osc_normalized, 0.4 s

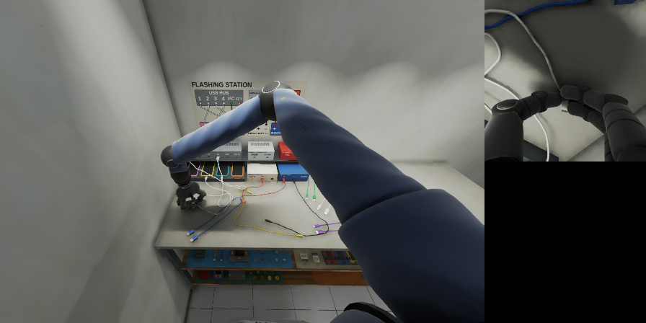R 699 166 15, 11 -2 -99, -39 92 -6, 2, tips 0 -16 161, 15 2 159, -15 14 160. Base. Camera 142 -15 760, 75 -12 -65, -15 -99 0

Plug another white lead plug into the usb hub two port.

[0.000, 0.002, -0.004, 0.000, 0.000, 0.000, 0.67, 0.000, -0.121, 0.028, 0.000, 0.155, 0.023, 0.000, 0.096, 0.021, 0.000, 0.000, 0.000]
